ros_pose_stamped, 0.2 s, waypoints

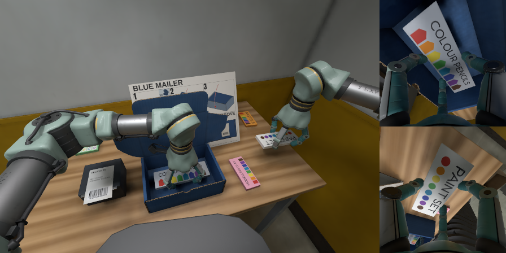R 477 -393 887, 0 0 -100, -100 -9 0, 72, tips 0 -50 147, 35 21 146, -35 21 146. L 402 -24 838, -1 1 -100, 99 15 0, 72, tips 0 50 147, 35 -22 146, -36 -21 146. Base. Camera 109 -13 1324, 74 -9 -67, -12 -99 0
right_pose: {position: {x: 0.4766, y: -0.3928, z: 0.8874}, orientation: {x: -0.739, y: 0.674, z: 0.000, w: 0.000}}
right_gripper: {position: 0.0717}
right_thumb: {thumb_x: 0.0000, thumb_y: -0.0496, thumb_z: 0.1467}
right_index: {index_x: 0.0347, index_y: 0.0213, index_z: 0.1460}
right_middle: {middle_x: -0.0352, middle_y: 0.0214, middle_z: 0.1459}
left_pose: {position: {x: 0.4016, y: -0.0238, z: 0.8376}, orientation: {x: -0.652, y: -0.758, z: -0.001, w: 0.004}}
left_gripper: {position: 0.0723}
left_thumb: {thumb_x: 0.0000, thumb_y: 0.0495, thumb_z: 0.1469}
left_index: {index_x: 0.0354, index_y: -0.0215, index_z: 0.1463}
left_middle: {middle_x: -0.0356, middle_y: -0.0213, middle_z: 0.1464}
base: {forward: 0.0000, left: 0.0000, turn_left: 0.000}

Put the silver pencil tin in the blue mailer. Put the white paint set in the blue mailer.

right_pose: {position: {x: 0.4767, y: -0.3926, z: 0.8877}, orientation: {x: -0.739, y: 0.674, z: -0.001, w: 0.000}}
right_gripper: {position: 0.0564}
right_thumb: {thumb_x: 0.0000, thumb_y: -0.0370, thumb_z: 0.1453}
right_index: {index_x: 0.0326, index_y: 0.0126, index_z: 0.1450}
right_middle: {middle_x: -0.0330, middle_y: 0.0127, middle_z: 0.1449}
left_pose: {position: {x: 0.4017, y: -0.0244, z: 0.8003}, orientation: {x: -0.653, y: -0.758, z: -0.001, w: 0.001}}
left_gripper: {position: 0.0569}
left_thumb: {thumb_x: 0.0000, thumb_y: 0.0360, thumb_z: 0.1446}
left_index: {index_x: 0.0332, index_y: -0.0130, index_z: 0.1453}
left_middle: {middle_x: -0.0334, middle_y: -0.0127, middle_z: 0.1454}
base: {forward: 0.0001, left: -0.0001, turn_left: 0.000}
